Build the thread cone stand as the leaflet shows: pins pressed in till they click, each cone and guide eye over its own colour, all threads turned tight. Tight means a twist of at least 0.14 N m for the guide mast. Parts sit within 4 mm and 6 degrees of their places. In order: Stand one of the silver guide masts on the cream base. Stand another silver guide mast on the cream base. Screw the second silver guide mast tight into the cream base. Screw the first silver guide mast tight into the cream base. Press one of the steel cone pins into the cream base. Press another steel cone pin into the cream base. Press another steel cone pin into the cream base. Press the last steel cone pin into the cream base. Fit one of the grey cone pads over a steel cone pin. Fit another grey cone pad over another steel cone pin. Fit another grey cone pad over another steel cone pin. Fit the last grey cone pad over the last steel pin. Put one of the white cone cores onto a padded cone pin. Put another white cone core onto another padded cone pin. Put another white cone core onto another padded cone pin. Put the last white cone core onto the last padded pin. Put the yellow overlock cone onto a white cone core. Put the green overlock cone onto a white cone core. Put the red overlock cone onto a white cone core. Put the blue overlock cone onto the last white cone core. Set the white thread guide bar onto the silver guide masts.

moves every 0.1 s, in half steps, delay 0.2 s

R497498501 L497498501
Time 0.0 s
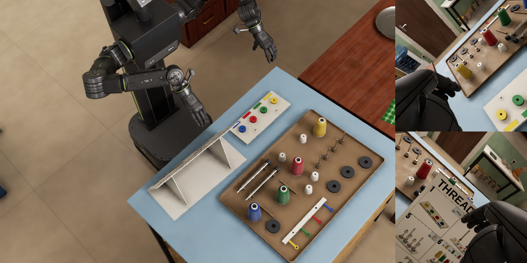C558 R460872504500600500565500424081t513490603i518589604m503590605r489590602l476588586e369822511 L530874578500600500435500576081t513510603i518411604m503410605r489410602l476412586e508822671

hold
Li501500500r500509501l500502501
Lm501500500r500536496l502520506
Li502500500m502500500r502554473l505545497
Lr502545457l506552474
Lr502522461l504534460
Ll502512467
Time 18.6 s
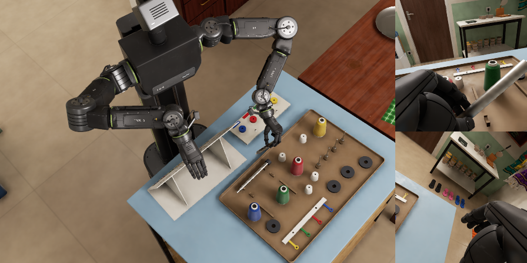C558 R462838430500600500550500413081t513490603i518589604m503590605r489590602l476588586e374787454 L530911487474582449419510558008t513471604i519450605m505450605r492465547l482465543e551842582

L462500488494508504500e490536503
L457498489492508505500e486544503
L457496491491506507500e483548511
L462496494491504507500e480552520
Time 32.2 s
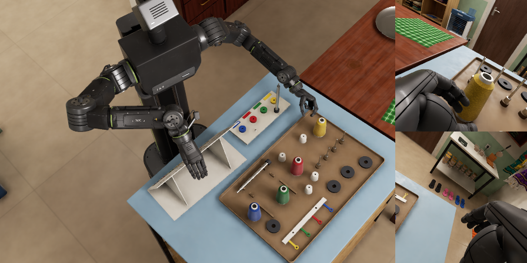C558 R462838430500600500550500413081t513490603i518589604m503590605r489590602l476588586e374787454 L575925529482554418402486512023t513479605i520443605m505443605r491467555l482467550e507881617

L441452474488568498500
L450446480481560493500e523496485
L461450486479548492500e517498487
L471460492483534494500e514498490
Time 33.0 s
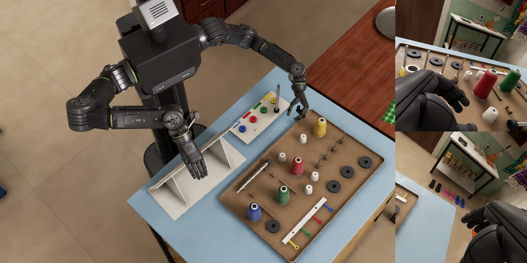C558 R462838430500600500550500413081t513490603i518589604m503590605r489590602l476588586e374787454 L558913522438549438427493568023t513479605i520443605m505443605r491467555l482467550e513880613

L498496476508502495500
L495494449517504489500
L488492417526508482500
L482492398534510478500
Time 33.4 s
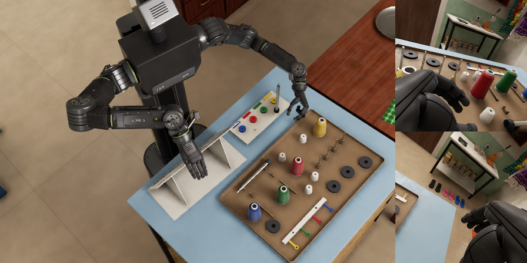C558 R462837430500600500550500413081t513490603i518589604m503590605r489590602l476588586e374787454 L558913520438551440428492569023t513479605i520443605m505443605r491467555l482467550e516879612

L475490389537510475500
L468490390537510473500
L458488393537510473500
L449488396537510473500
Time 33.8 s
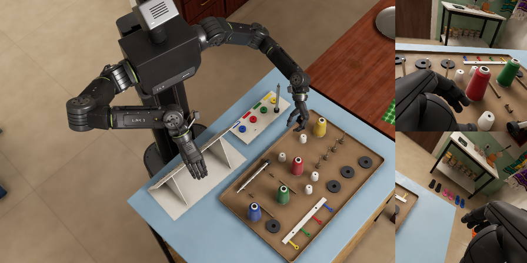C558 R462838430500600500550500413081t513490603i518589604m503590605r489590602l476588586e374787454 L555912503441568456431487571023t513479605i520443605m505443605r491467555l482467550e530872602

L436488402537510473500
L424488406537510473500
L407486415537510473500
L394488423539510476500e508500373
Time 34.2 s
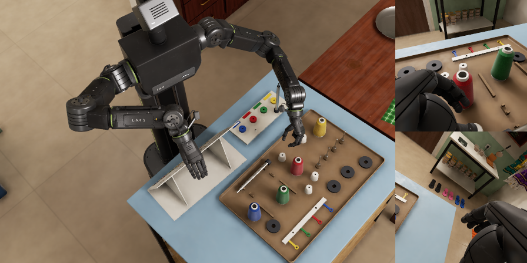C558 R462838430500600500550500413081t513490603i518589604m503590605r489590602l476588586e374787454 L546912486451584477434480572023t513479605i520443605m505443605r491467555l482467550e535874584

L383492430539512476500e509482369
L381504435537512475500e518454364
L393532444534512476500e510450367
L414558456532510477500e498454378
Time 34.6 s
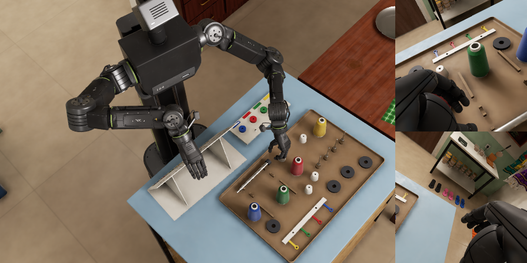C558 R462837430500600500550500413081t513490603i518589604m503590605r489590602l476588586e374787454 L529911472463593501435473571023t513479605i520443605m505443605r491467555l482467550e537872561

L446570474526508482500e487468406
L471564487519506488500e485480435
L488542498511504493500e492490465
hold
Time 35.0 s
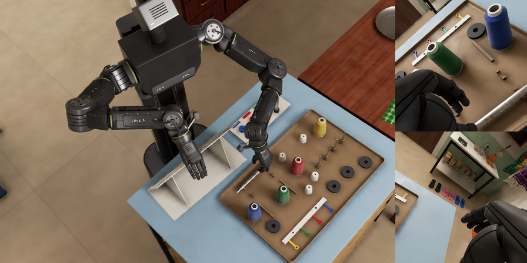C558 R462838429500600500550500413081t513490603i518589604m503590605r489590602l476588586e374787454 L515921465476595520435468569023t513479605i520443605m505443605r491467555l482467550e536866544

L499506502
hold
hold
hold
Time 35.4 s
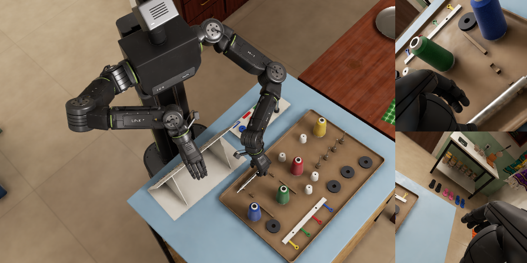C558 R462838430500600500550500413081t513490603i518589604m503590605r489590602l476588586e374787454 L515925465478594524435467569023t513479605i520443605m505443605r491467555l482467550e536865542

hold
L500514506e501496498
L499532508e501494496
L500550511e500494494
L501556509e497496490
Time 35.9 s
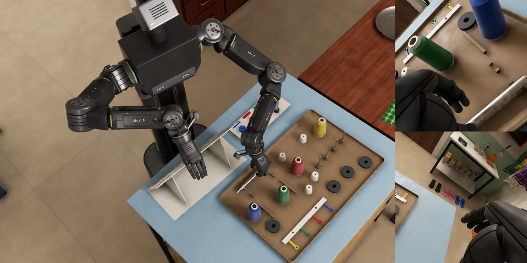C558 R462838430500600500550500413081t513490603i518589604m503590605r489590602l476588586e374787454 L515927466478594524435467569023t513479605i520443605m505443605r491467555l482467550e536865542

L502552507e495502492
L501542504
L499524504
hold
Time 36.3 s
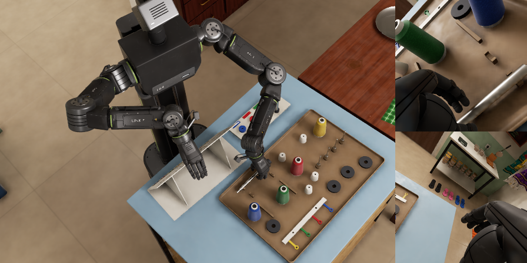C558 R462838430500600500550500413081t513490603i518589604m503590605r489590602l476588586e374787454 L515936466477594524435467569023t513479605i520443605m505443605r491467555l482467550e535865541

L499502502
hold
hold
hold
hold
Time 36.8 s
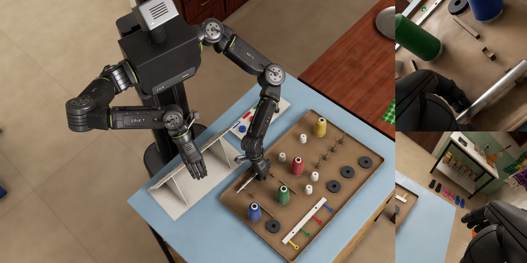C558 R462838430500600500550500413081t513490603i518589604m503590605r489590602l476588586e374787454 L515938467477594524435467569023t513479605i520443605m505443605r491467555l482467550e535866541

hold
L501498503
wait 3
Lt500496500i500502500m500502500
Lt500494500i500505500m500505500
hold
Lt500495500i500505500m500505500
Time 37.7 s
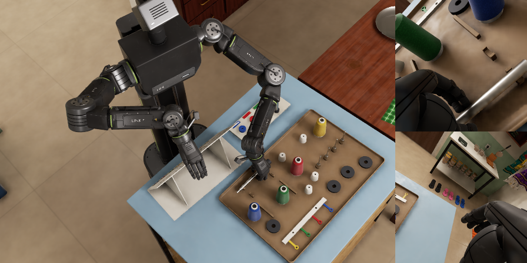C558 R462838430500600500550500413081t513490603i518589604m503590605r489590602l476588586e374787454 L515938467477594524435467569021t513477605i520444605m505444605r491467555l482467550e535866541

Lt500495500i500505500m500505500
Lt500495500i500505500m500501500
Lt500495498i500502499m500502499
Lt501488495i499505498m500505497r500499498l501500498
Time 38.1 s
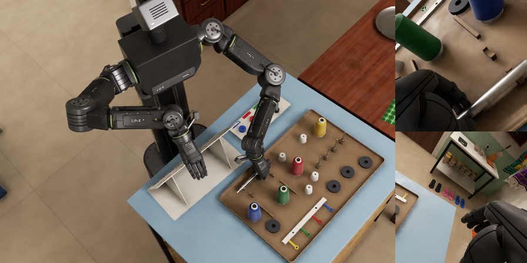C558 R462838430500600500550500413081t513490603i518589604m503590605r489590602l476588586e374787454 L515938467477594524435467569011t513472605i520449606m505449606r491467555l482467550e535866541

Lt502481492i498508496m499509496r500500497
Li498509497m499509496
L500494500t502482493i498510496m499510495r500500498l501500498
L499476502m500510496r500500498
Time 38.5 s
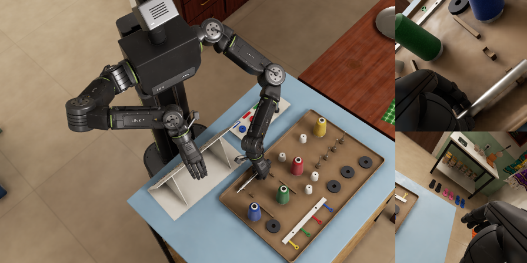C558 R462838430500600500550500413081t513490603i518589604m503590605r489590602l476588586e374787454 L515938467477594524435467569009t513470604i520449605m505449605r491466553l482467548e535866541

L501458504497500501500r500500498l501500498
L507448515488494504500m500509496r500500498l500500498
L516450527478490507500
L523458536471484509500r500500498l500500498
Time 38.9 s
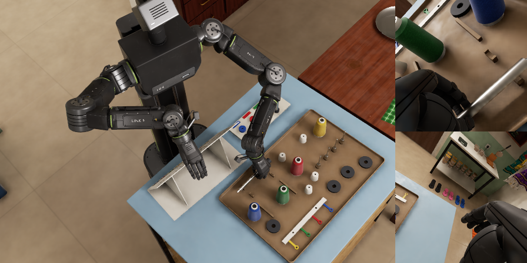C558 R462838430500600500550500413081t513490603i518589604m503590605r489590602l476588586e374787454 L515934467477595523435468569009t513470604i520449605m506449605r492466551l483467546e537864543

L526466539469484510500
L523472536473486509500
L517480530478488507500
L510488519485492505500r500499499l500499499
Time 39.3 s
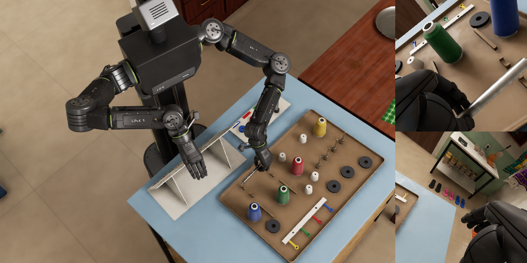C558 R462838430500600500550500413081t513490603i518589604m503590605r489590602l476588586e374787454 L519927472471596504431476568009t513470604i520449605m506449605r492467549l482467544e543862557

hold
hold
hold
L498496499i499509497r500499499l500499500
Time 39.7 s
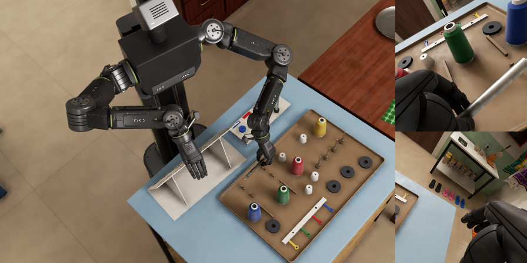C558 R462838430500600500550500413081t513490603i518589604m503590605r489590602l476588586e374787454 L521925475469595495428480567009t513470604i520449605m506449605r492466548l482466543e544861562

L494490487496498505500
L484466451479488516500
L473428405451474535500
L470386383421464552500
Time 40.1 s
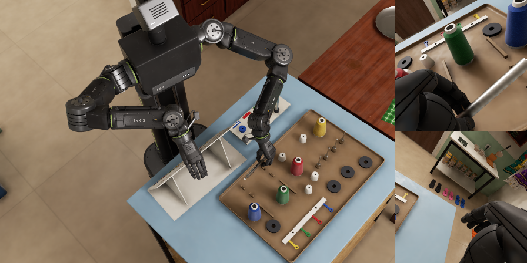C558 R462838430500600500550500413081t513490603i518589604m503590605r489590602l476588586e374787454 L520923472466594491428480566009t513470604i520449605m506449605r492465547l482465543e544861561

L480358392398464563500
L493346425387470565500e473554552
L504352465389482559500e462564563
L510370497401494549500e454568562
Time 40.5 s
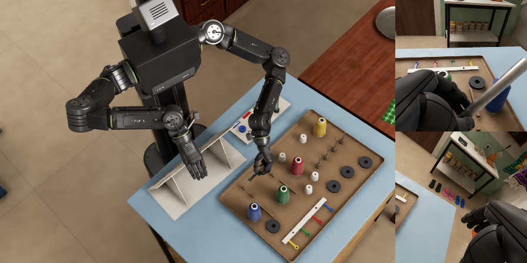C558 R462838429500600500550500413081t513490603i518589604m503590605r489590602l476588586e374787454 L516901451446560440420488559009t513470604i520449605m506449605r492465547l482465543e541868564

L512396519420502539500e449566554
L511426528441504527500e453554540
L509456522463504519500
L503480514
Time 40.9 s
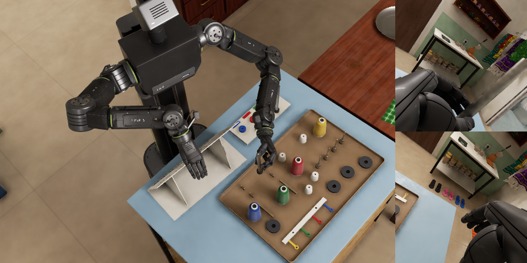C558 R462837430500600500550500413081t513490603i518589604m503590605r489590602l476588586e374787454 L518879451439509422421498561009t513470604i520449605m506449605r492465547l482465543e534877574

L500494506492502504500
hold
hold
hold
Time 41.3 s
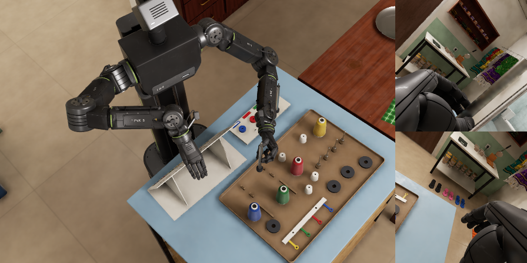C558 R462838430500600500550500413081t513490603i518589604m503590605r489590602l476588586e374787454 L518877453437500422422500563009t513470604i520449605m506449605r492465547l482465543e531880575

hold
hold
hold
L497496503
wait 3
L498500529500496500500
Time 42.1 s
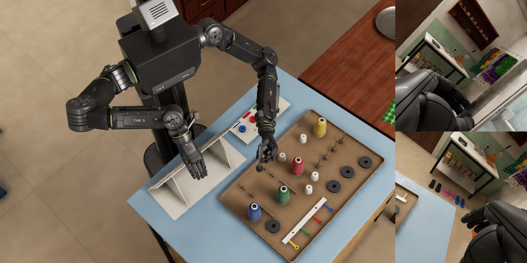C558 R462838430500600500550500413081t513490603i518589604m503590605r489590602l476588586e374787454 L518877453437500422422500563009t513470604i520449605m506449605r492465547l482465543e531880576

L499502561500492500500
L497508597500486500500t502483494m499510495r500499499
L495516619498480499500
L495528630498476499500
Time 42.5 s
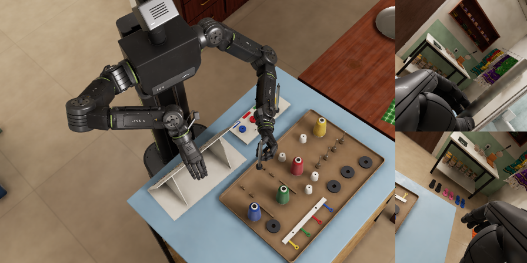C558 R462838429500600500550500413081t513490603i518589604m503590605r489590602l476588586e374787454 L518877459440500420420500560009t513470604i520449605m506449605r492465547l482465543e528881584

L496538633498472499500
L495550630500470500500
L496560628500468500500
L495568624500466500500
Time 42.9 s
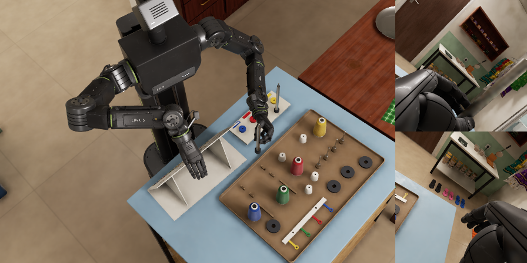C558 R462837430500600500550500413081t513490603i518589604m503590605r489590602l476588586e374787454 L518882480452500412412500548009t513471604i520449605m506450605r492464547l482465543e509887606

L496572622498466499500
L495576619498468499500
L495578618500470500500e318482514
L495576613499472502500e341476499
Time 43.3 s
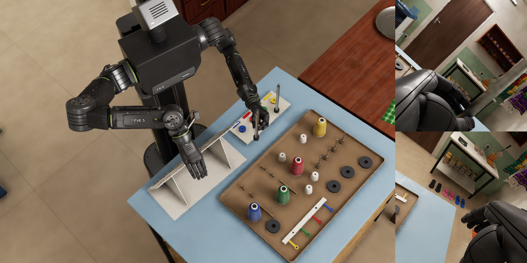C558 R462837430500600500550500413081t513490603i518589604m503590605r489590602l476588586e374787454 L518893501469500405405500531009t513471604i520449605m506450605r492464547l482465543e476887619

L495572607499476502500e370476489
L495562583500482500500
L496552558
L497534531500494500500
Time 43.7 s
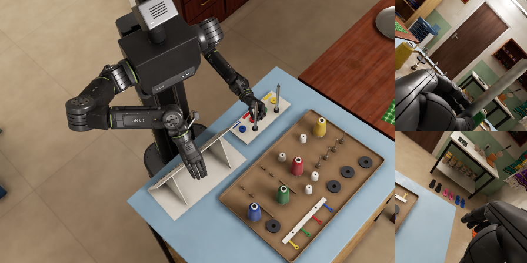C558 R462838430500600500550500413081t513490603i518589604m503590605r489590602l476588586e374787454 L518906520485500401401500515009t513471604i520449605m506450605r492464547l482465543e453883618

hold
hold
hold
hold
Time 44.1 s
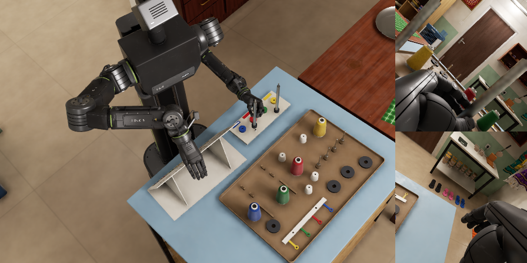C558 R462838430500600500550500413081t513490603i518589604m503590605r489590602l476588586e374787454 L518912525488500401401500512009t513471604i520449605m506450605r492464547l482465543e450883617

L504512495
L508524490
L508524490
hold
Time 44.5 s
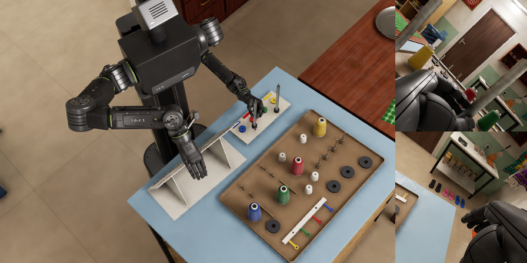C558 R462838430500600500550500413081t513490603i518589604m503590605r489590602l476588586e374787454 L518914525488500401401500512009t513471604i520449605m506450605r492464547l482465543e451884615

hold
hold
hold
L499498502501500498500
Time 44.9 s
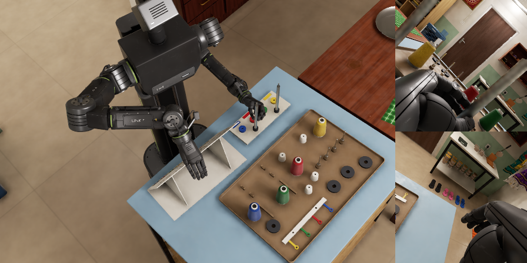C558 R462838430500600500550500413081t513490603i518589604m503590605r489590602l476588586e374787454 L519915524488500401401500512009t513471604i520449605m506450605r492464547l482465543e451885614

L497498501
L497500501501500498500
L497500501501500498500
L499502502
L499504502
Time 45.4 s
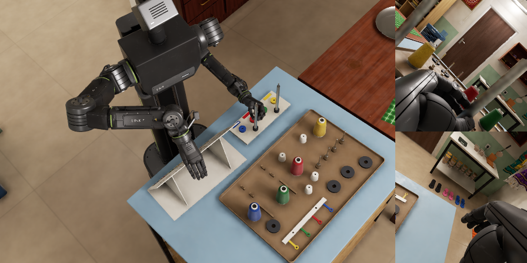C558 R462838430500600500550500413081t513490603i518589604m503590605r489590602l476588586e374787454 L519915524488501401401501512009t513471604i520449605m506450605r492464547l482465543e451885614

L499506502
L499506502
hold
hold
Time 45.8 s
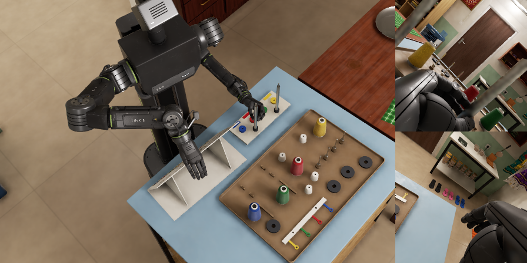C558 R462838430500600500550500413081t513490603i518589604m503590605r489590602l476588586e374787454 L519916524488501401401501512009t513471604i520449605m506450605r492464547l482465543e451886614

hold
hold
hold
L499500502
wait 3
L499502502
L501504503500502500500
L502506501500510500500
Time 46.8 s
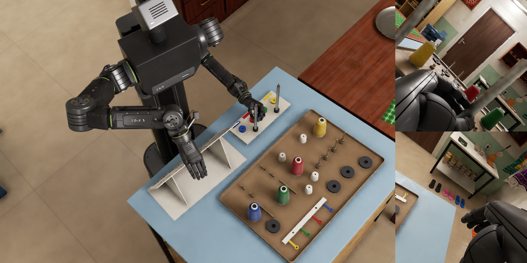C558 R462838430500600500550500413081t513490603i518589604m503590605r489590602l476588586e374787454 L519917524488501401401501512009t513471604i520449605m506450605r492464547l482465543e451886613

L504504501500520500500
L506502502500532500500
L508502501500540500500
L508502501500542500500
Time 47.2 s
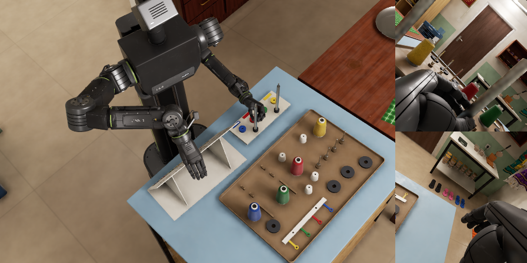C558 R462838430500600500550500413081t513490603i518589604m503590605r489590602l476588586e374787454 L519918524481501402402501519009t513471604i520450605m506450605r492464547l482465543e458886617

L508500501500540500500
L504496501500528500500t501481492m499508496
L503492503
L501492503
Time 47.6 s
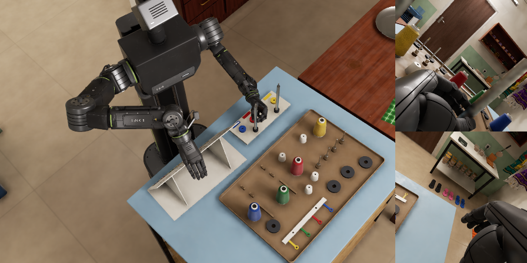C558 R462838430500600500550500413081t513490603i518589604m503590605r489590602l476588586e374787454 L519918524458501409409502542009t514472605i520450605m506450604r492464547l482465543e475884622

hold
hold
L499498502
hold
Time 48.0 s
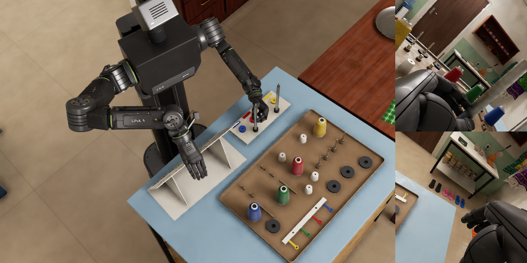C558 R462838430500600500550500413081t513490603i518589604m503590605r489590602l476588586e374787454 L519917524455501411411501545009t512472604i520450605m505451604r492464547l482465543e476884623

hold
hold
L499498502
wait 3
Lt503481493m500507497
Lt502491498i499504499m500503499
L501496504t500501500i500499500m499500500
Lm500499500
Lt500501500i500498500m500498500
L499498502t500501500i500498500m500498500
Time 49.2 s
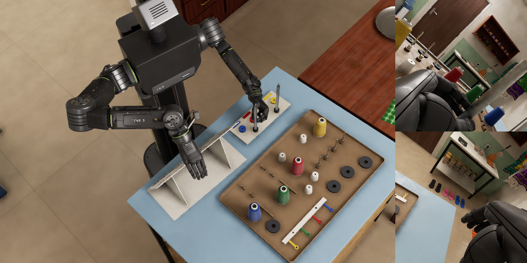C558 R462838430500600500550500413081t513490603i518589604m503590605r489590602l476588586e374787454 L519917524455501411411502545012t512474605i520449605m505449605r492464547l482465543e476884623

Lt500503500i500497500m500497500
Lt500509499i500491500m500491500r500501501l500501503
Lt501509499i500491500m500491500r500502505
Lt501507500m500492501r500501504l501502503
Li500496500r500501506l501501504
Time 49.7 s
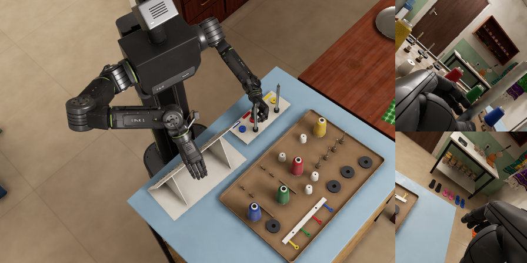C558 R462838430500600500550500413081t513490603i518589604m503590605r489590602l476588586e374787454 L519917524455501411411502545023t512479604i520443605m505443605r492465547l482466544e476884623

hold
Lr500500504l500500503
Lr500500502
hold
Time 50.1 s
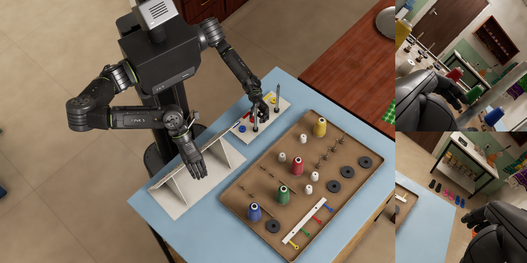C558 R462838430500600500550500413081t513490603i518589604m503590605r489590602l476588586e374787454 L519917524455501411411502545034t513484605i520438605m505438605r492466554l482467549e476884623

L506496517
L519494541
L524502551508498495500
L518512543520498486500
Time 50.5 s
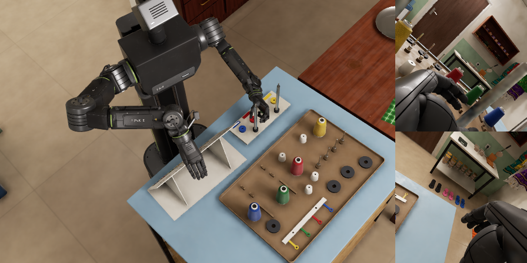C558 R462838430500600500550500413081t513490603i518589604m503590605r489590602l476588586e374787454 L521916526455501411411502545034t513484605i520437605m505438605r492466555l482467550e477883624

L508522524530496477500
L501526509536496473500
L497528503536496471500
L496526501536496471500
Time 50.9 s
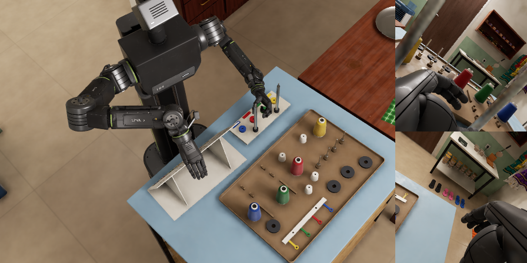C558 R462838430500600500550500413081t513490603i518589604m503590605r489590602l476588586e374787454 L523920532458519412410505544034t513484605i520437605m505438605r492466555l482467550e478878628

L494526500538496471500
L494526500537496473500
L494526498537496473500
L495528496536494473500
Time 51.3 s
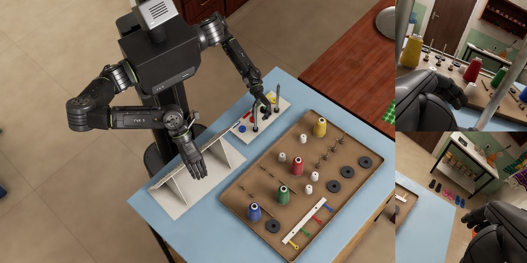C558 R462838430500600500550500413081t513490603i518589604m503590605r489590602l476588586e374787454 L523926532465546418411510544034t513484605i520437605m505438605r492466555l482467550e481874631

L497526490536496473500
L497526486536496473500
L496526482530496477500e567492491
L497526478521498484500
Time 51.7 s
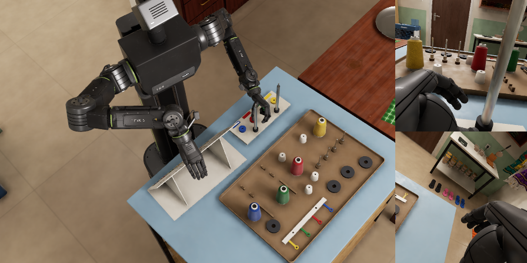C558 R462838430500600500550500413081t513490603i518589604m503590605r489590602l476588586e374787454 L523932530477567430411515544034t513484605i520437605m505438605r492466555l482467550e489871632

L498520482512498491500
L500512489506500496500
hold
hold
